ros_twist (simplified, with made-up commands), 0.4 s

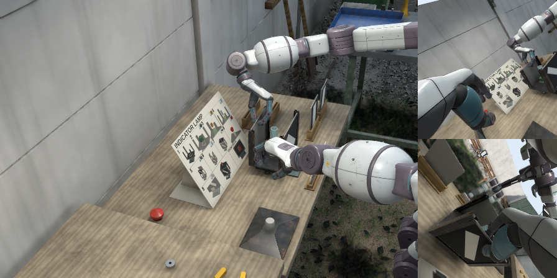R 720 -33 953, -6 49 -87, -100 1 7, 1, tips 21 46 153, 34 67 155, 8 68 155. L 528 409 1091, 38 -18 -91, -82 38 -42, 37, tips 22 -29 153, 34 -87 155, 9 -87 155. Base. Camera 170 1526 2029, 37 -73 -57, -91 -41 -6

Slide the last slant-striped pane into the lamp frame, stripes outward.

right_twist: {linear: {x: 0.000, y: 0.000, z: 0.001}, angular: {x: 0.00, y: 0.00, z: 0.00}}
right_gripper: {position: 0.006}
right_thumb: {thumb_x: -0.001, thumb_y: -0.010, thumb_z: -0.001}
right_index: {index_x: 0.001, index_y: 0.011, index_z: 0.000}
right_middle: {middle_x: 0.001, middle_y: 0.011, middle_z: 0.000}
left_twist: {linear: {x: 0.000, y: 0.000, z: 0.000}, angular: {x: 0.00, y: 0.00, z: 0.00}}
left_gripper: {position: 0.037}
left_thumb: {thumb_x: 0.000, thumb_y: 0.000, thumb_z: 0.000}
left_index: {index_x: 0.000, index_y: 0.000, index_z: 0.000}
left_middle: {middle_x: 0.000, middle_y: 0.000, middle_z: 0.000}
cmd_vel: {linear: {x: 0.000, y: 0.000}, angular: {z: 0.000}}
